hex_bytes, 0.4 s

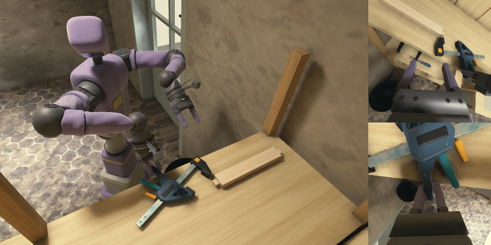R -81 639 443, 27 91 -31, -75 0 -67, 21. L 40 559 595, 50 54 -68, -69 -23 -69, 54. Camera 1809, 2 69 73, 100 -3 0

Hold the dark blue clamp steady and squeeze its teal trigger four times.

7FD6258008CB7FD647FFF829894988AD169885334B
